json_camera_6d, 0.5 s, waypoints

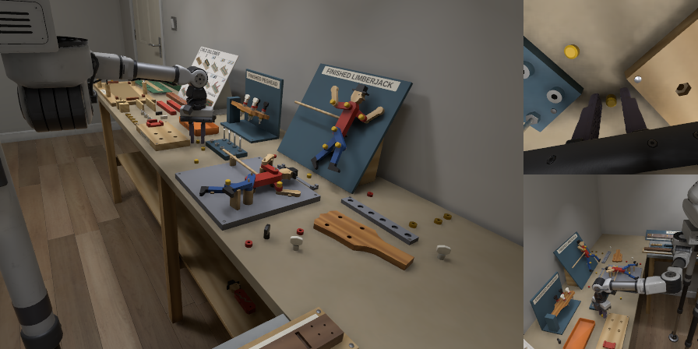R -234 -127 1240, -6 90 43, -100 -3 -6, 26. Base. Camera 440, 5 -90 -43
{"arm": {"position": [-0.234, -0.127, 1.240], "rotation": [0.045, 0.431, -0.901, -0.997, -0.031, -0.064], "gripper": 0.026}, "base": [0.000, 0.000, 0.000]}

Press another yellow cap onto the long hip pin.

{"arm": {"position": [-0.234, -0.130, 1.238], "rotation": [0.045, 0.435, -0.899, -0.998, -0.026, -0.063], "gripper": 0.000}, "base": [0.000, 0.000, -0.001]}
